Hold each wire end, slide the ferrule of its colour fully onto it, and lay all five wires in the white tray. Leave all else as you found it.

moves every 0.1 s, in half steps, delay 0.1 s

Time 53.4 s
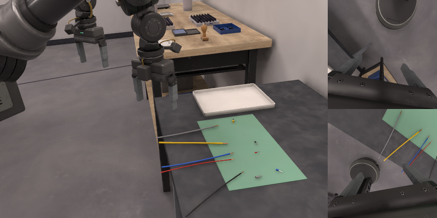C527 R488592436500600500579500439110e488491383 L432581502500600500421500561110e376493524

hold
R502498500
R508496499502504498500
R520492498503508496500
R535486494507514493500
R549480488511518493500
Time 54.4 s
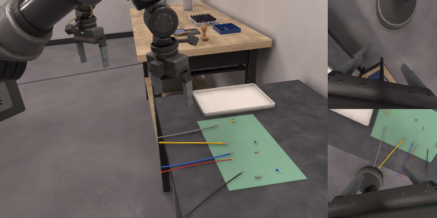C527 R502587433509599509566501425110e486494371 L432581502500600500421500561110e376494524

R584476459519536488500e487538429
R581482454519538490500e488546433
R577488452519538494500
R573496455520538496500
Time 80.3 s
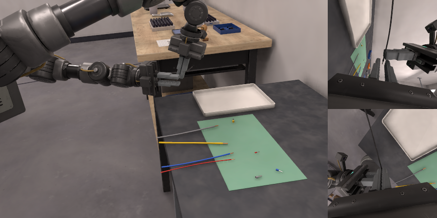C527 R507592485472596500589526463002e492511433 L506592477592500462500400500014e380586517

R526502495500512496500 L488500469
R537504493499520494500 L488500471
R551510490497536490500 L494500483
R561516486497550488500e510510481 L497500494
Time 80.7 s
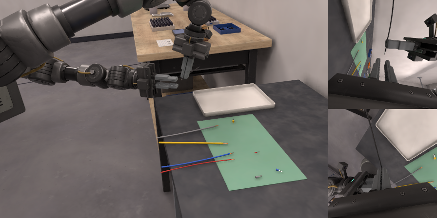C527 R512593484474597501586524455002e493511433 L504592472592500462500400500014e379588516

R570524481498562486500e514508466
R572526477500570484500e517506456
R566524478502570486500e518512453
R556520481505562489500e515510460
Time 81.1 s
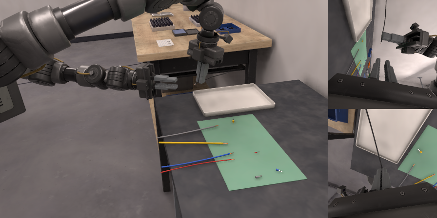C527 R525597480485599508562516423002e495513428 L504592472592500462500400500014e379588516

R541516487505544493500e509504473
R525510493503528494500e506504483
R512504497501514496500e503502492
Re502502498
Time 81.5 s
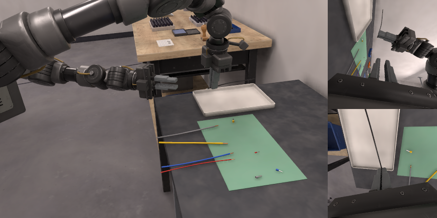C527 R534600477494599514536515408002e497515421 L504592471592500462500400500014e379588516

hold
hold
hold
hold
R500504500
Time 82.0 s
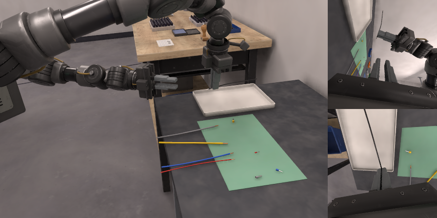C527 R535601477495599514532515407002e498515421 L504592472592500462500400500014e379588516

R500512500e500512502 L500498500e500510502
R500522500e498524502 Le501518506
R498530500e498532502 L500498500e503522510
R498534500e500534502 Le503520512
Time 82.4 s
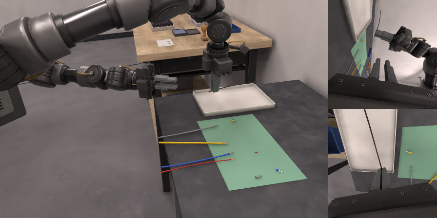C527 R535603477495599514532515407002e498518421 L503592471592500462500400500014e379590517

R498536500e500538502 Le503522512
R500536500500500500500e500538502 Le505522511
R500534500e500536502 L500500500e505520509
R500528500e500530500 Le503516508
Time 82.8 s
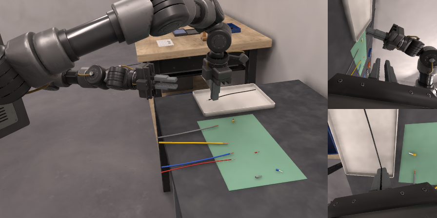C527 R535611477495599514532515407002e498525421 L504592471592500462500400500014e380595519

R500522500e500522500 Le503512506
R500512500e500514500 L498500500
hold
hold
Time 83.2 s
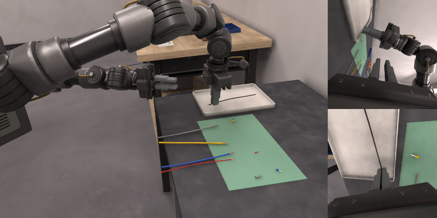C527 R535616477495599514532515407002e497530421 L504592471592500462500400500014e380597520

hold
R498512500
R498520500e500502502 L500500500
R500524500e499498504
R500518500e499496504
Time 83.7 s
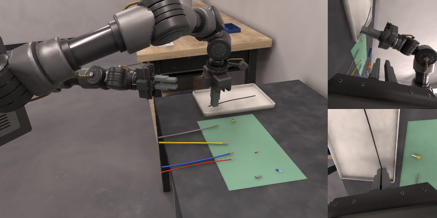C527 R535617477495599514532515407002e498531421 L503592471592500462500400500014e380597520

R498514498e500500502
R498508498500500500510
R500502500500500500507
hold
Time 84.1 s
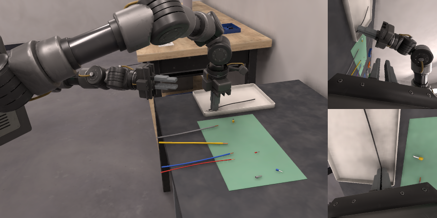C527 R535621477495599514532515407002e497530422 L504592471592500462500400500014e380597520

hold
hold
hold
hold
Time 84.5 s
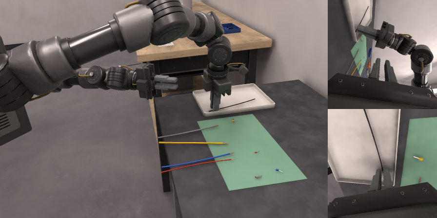C527 R535621477495599514532515407008e497530422 L504592471592500462500400500014e380597520

hold
R500498500
R500492500e500492500 Le500498498
R500484500e500484500 L500502500e498494496
R498476500e500476500 Le497488492
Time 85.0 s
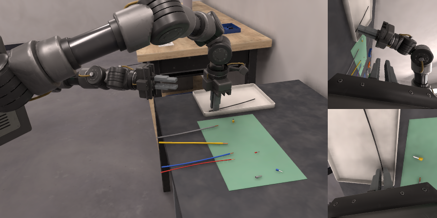C527 R535621477495599514532515407008e497530422 L504592471592500462500400500014e380597520

R498470500e500470500 Le495484491
R500466500e500464500 Le495480491
R500462500e500462500 Le495478489
R500458500e500460500 Le495476489
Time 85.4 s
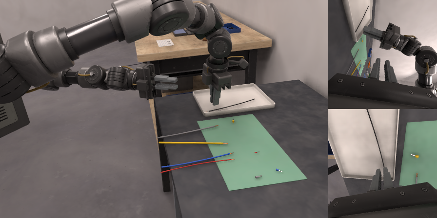C527 R535614477495599514532515407008e497524422 L504592471592500462500400500014e379594518

R500458500e500458500 Le496474486
R498460500e500458500 Le496474486
R498462500e500462500 Le496476486
R500468500e500468500 L498498500e497478488
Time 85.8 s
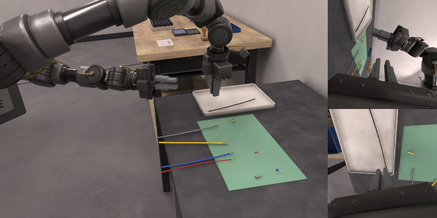C527 R535607477495599514532515407008e497515422 L504592471592500462500400500014e379589516

R500474500e500474500 Le497482490
R500480500e500482500
R500488500e500488498 L500498500
L500498500
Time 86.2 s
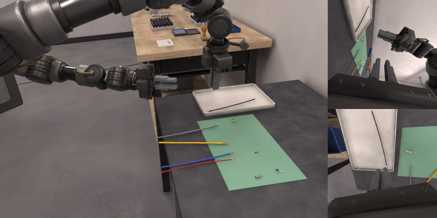C527 R535601477495599514532515407008e497510422 L503592471592500462500400500014e378585514

hold
hold
hold
hold
R502496498
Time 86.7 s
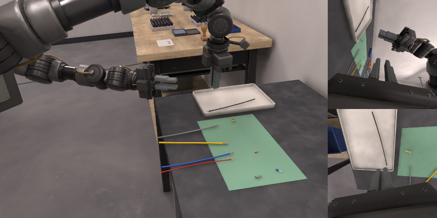C527 R535600477495599514532515407008e497509422 L504592471592500462500400500014e378584513

R507490493500500498500
R516482486501498494500
R525474477501498492500
R536464467501496490500
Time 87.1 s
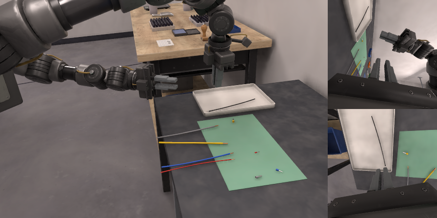C527 R537597475498599514533514407008e497508421 L504592472592500462500400500014e378584513

R545456458500496486500
R552448447500496482500
R557440436499496480500
R559434426498494480500
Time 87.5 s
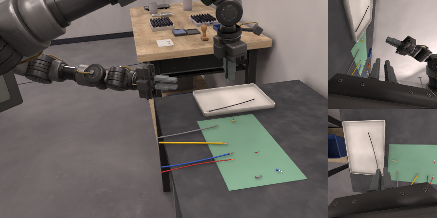C527 R547588466508599515537511408008e497503414 L504592472592500462500400500014e378584513

R560430414498494480500
R561428404495494478500
R557430394495494478500
R552432383493494479500
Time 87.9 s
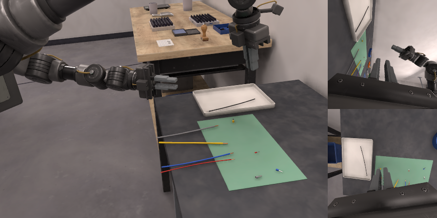C527 R558576451519597514542505409008e495496402 L504592471592500462500400500014e378584513

R545438375493494479500
R540444368491494479500
R530456367492492483500
R522466366490492485500
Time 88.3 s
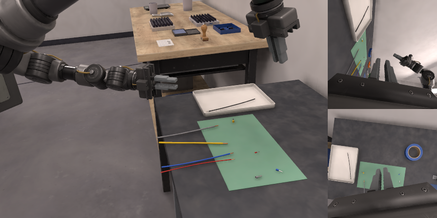C527 R569562422535593511547493412008e492491385 L503592471592500462500400500014e378584513

R513480365488490487500
R506496372489488489500
R499512381489486493500
R493526394489486495500
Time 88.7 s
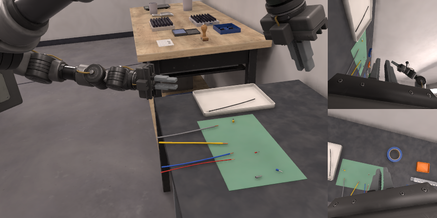C527 R571559395541591508553483417008e487493366 L503592471592500462500400500014e378584513

R488538407488484498500
R482548424488480500500e487550441
R481556442488476501500e492556451
R481562460490474503500e495562458
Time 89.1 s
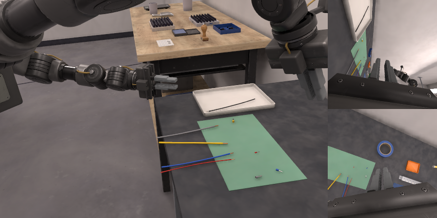C527 R568567377542591507563476426008e483501352 L503592471592500462500400500014e378584513

R481566476490472503500e498560468
R483566494490468503500e501562478
R483564510488466503500e507560489
R485560522490464501500e509558495
